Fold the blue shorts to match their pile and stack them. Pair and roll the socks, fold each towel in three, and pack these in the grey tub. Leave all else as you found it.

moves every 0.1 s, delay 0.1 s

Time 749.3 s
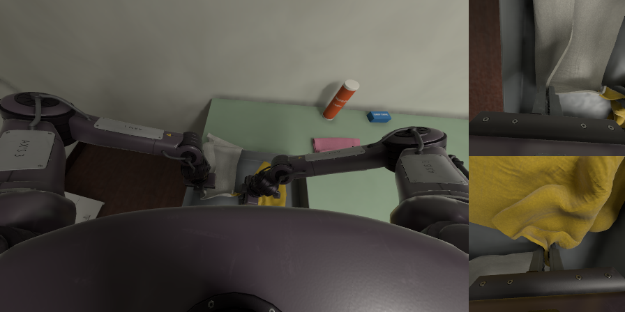C562 R505676293465594505487500401008e597576293 L466664298496600500600504492003e403560301 E500562

R505500499500500498500 L495500501
R505500499500500498500 L495501501
R505500499500500497500 L495502501
R505499500500500497500 L496502500
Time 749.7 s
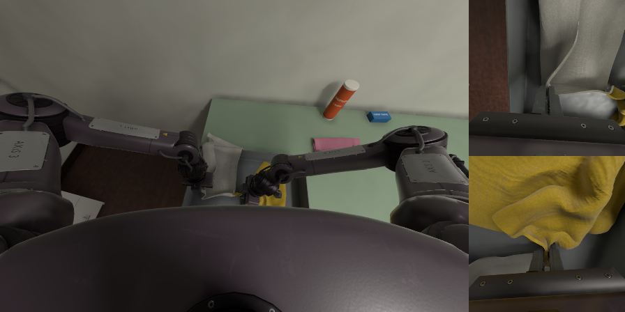C562 R507676293468595505487500401008e597575293 L463664299497600500600503491003e401560300 E500562

R505500500500500498500 L496503500
R505500499500499498500 L496503501
R506500499499499497500 L497504501
R505500499499500497500e496496505 L497504501501501500500
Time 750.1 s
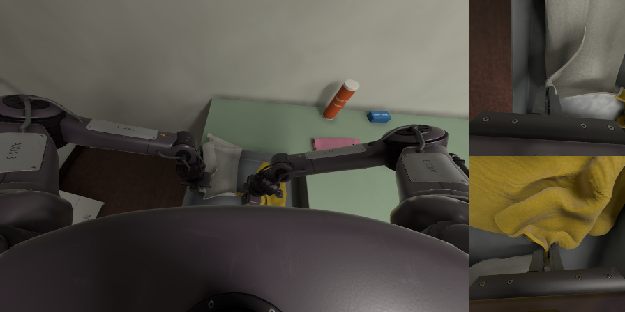C562 R509676293472596504487500401008e597575294 L462666300497600500600503491003e400560299 E500562

R505501499500500497500 L497504501
R505501499500500497500 L497504501
R505500499500500497500 L498504501
R505500500500500497500 L499504501
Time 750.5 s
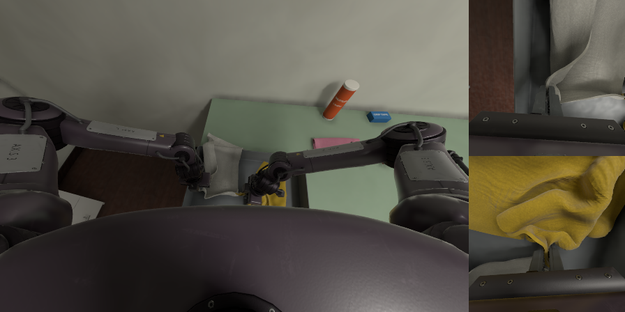C562 R512676293476597503487500401007e596574295 L460668300497600501599503490003e399561298 E500562

R504500500500500497500 L499505500
R504500500500500497500 L499505500
R504500500500500497500 L499504500
R504500499 L500504501
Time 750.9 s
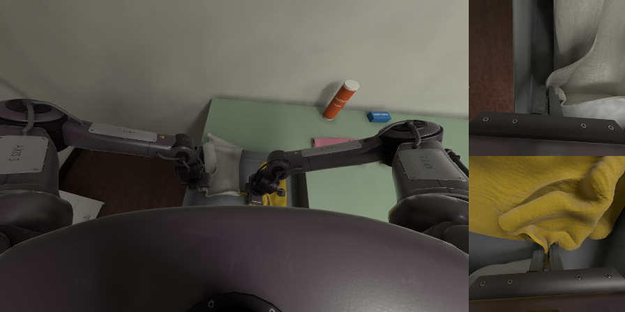C562 R513677293480598503487501401007e594574296 L460670301497600501599503490003e399562298 E500562

R504500499500500498500 L500505501
R504501500499500497500 L500505500
R503501500499500497500 L500505500
R503500499500499497500 L499505501
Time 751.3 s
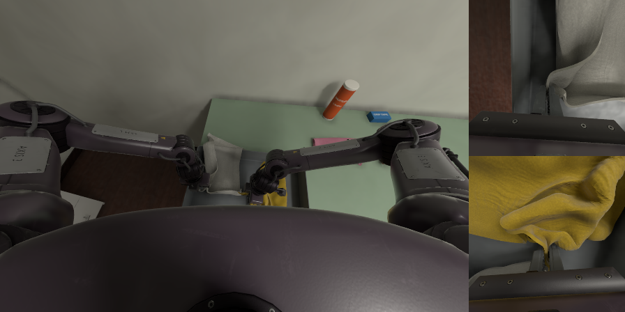C562 R515677294484599502487500401007e593574297 L460673302497600501599504490003e400563298 E500562

R503500499 L500504500
R502500499500500499500 L500502499
hold
R500500499
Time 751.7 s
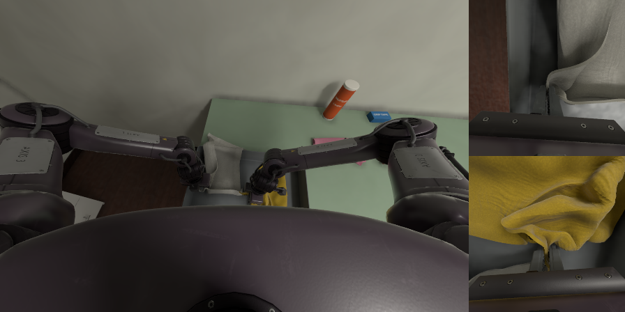C562 R516677294486599502487500401007e592574297 L460674302497600501599503490003e400564298 E500562

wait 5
R500499499500500500529 L500500499500500500519
hold
hold
R501500499
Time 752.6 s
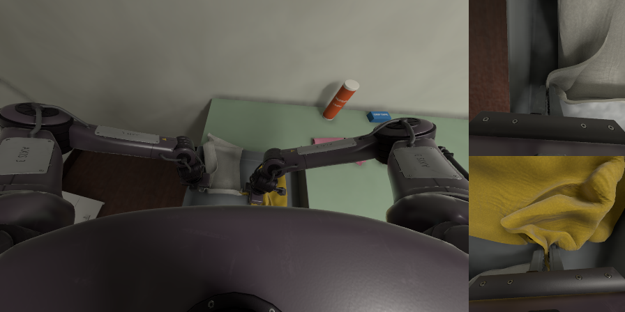C562 R516677294486599502487500401007e592574297 L459675302497600501599503491004e400564298 E500562

hold
hold
hold
hold
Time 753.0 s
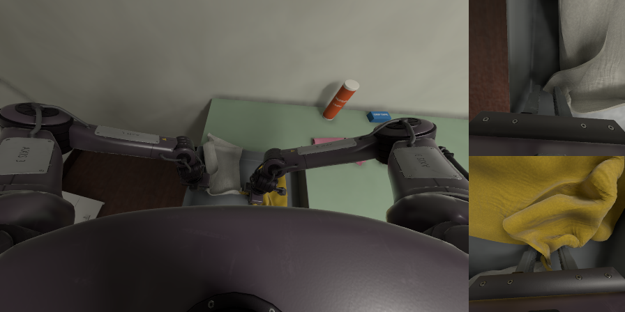C562 R516677294486599502487500401036e592574297 L459675302497600500599503490022e400564298 E500562

hold
hold
hold
hold
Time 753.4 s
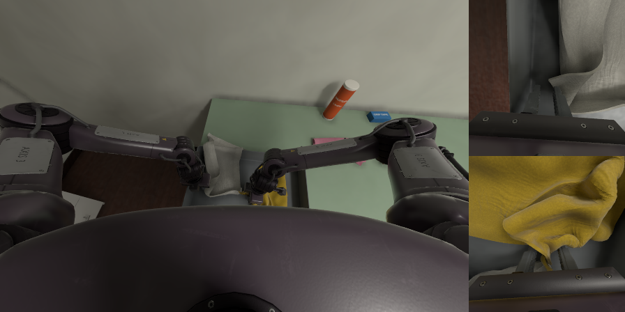C562 R516677294486599502487500401036e592574297 L459675302497600501599503490022e400564298 E500562

hold
hold
R502491499 L501490499
R503482499 L501481499e498488502
R503473499 L501474499e497483502
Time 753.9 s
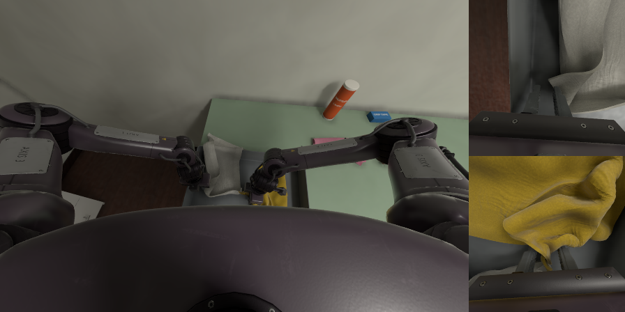C562 R517675294486599502487500401036e594572297 L460672302497600501599503490022e399561298 E500562

R503468499 L501470499
R501465503500500501500 L502470501
R500464508500500502500e508478501 L502472502
R499464513500500502500 L504474504
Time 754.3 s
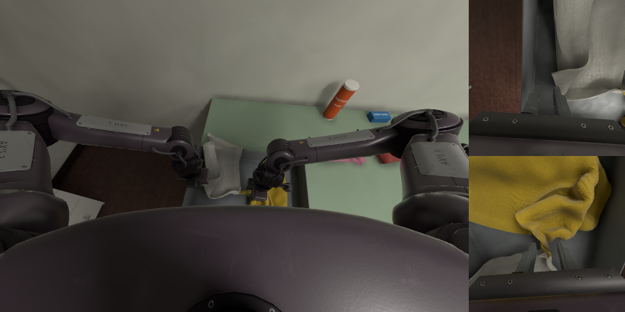C562 R517661295485599502487500401036e597564297 L460659303497600501599503491022e397554298 E500562

R498467517500500503500 L505476506
R497473520500500504500 L505479507
R497478521501500504500 L506481509
R496482523501500504500 L506484512499499500500
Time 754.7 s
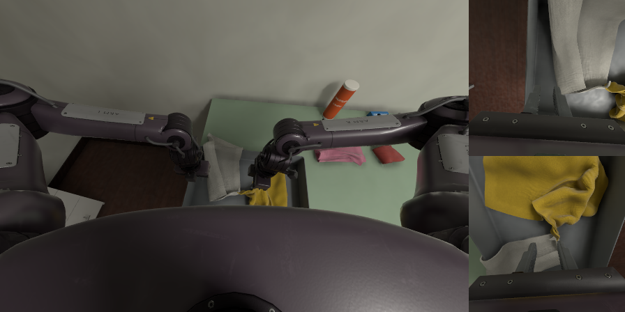C562 R516647303480598503487500401036e601557296 L462650306497600501599503491022e398550299 E500562

R495486524501500504500 L505486515500498500500
R494488527500500504500 L506487519500498499500
R493489530500500505500e498493502 L506487523500497499500e509485505
R492490532501500505500 L507489527500496499500e514481508
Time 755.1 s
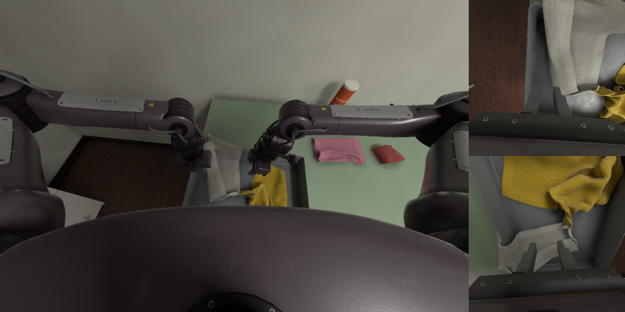C562 R514641315474596503487500401036e601554296 L465643313498600500600502493022e401545301 E500562

R492491534501500505500 L507490531500496499500
R491493537501500505500 L508491534500495499500
R490495537501500505500 L507493534500494499500
R492497530501500504500 L505496528501495499500
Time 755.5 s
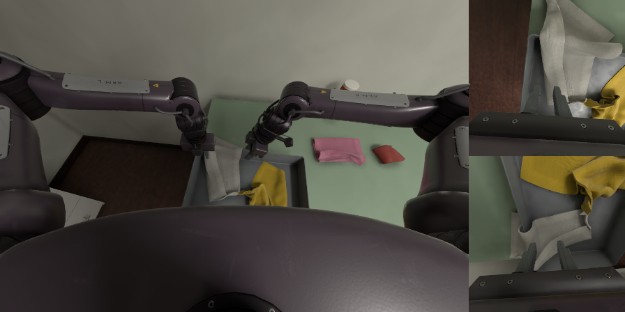C562 R510638331467594504487500401036e598554298 L468639328499600499600501501022e406542304 E500562

R494498521501500503500 L504498519501497499500
R497499509 L502499509
R499499501
L500499498
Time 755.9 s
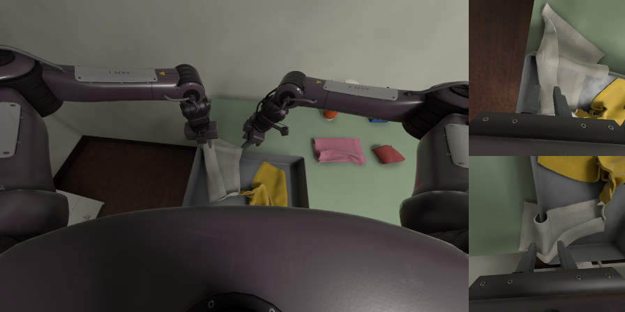C562 R508638338463593505487500401036e596554299 L469639335500600500600500505022e408542304 E500562

hold
R499499498500501500497 L500499500500500500514
R496500493500504498500 L498500505
R493501485499507496500 L497499510500501500500
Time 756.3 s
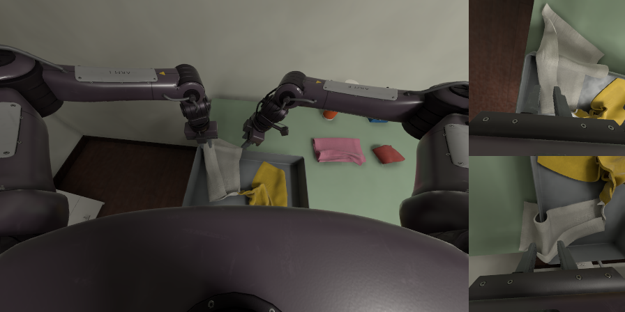C562 R508638338464593505486500401036e596554300 L469639335500600500600500505022e408542305 E500562

R489501478499511494500 L495499515500502500500
R486502474499514493500e482499511 L494499518500503500500
R485504472498514492500 L494500519500503500500
R486505473498514492500 L495500519501503500500
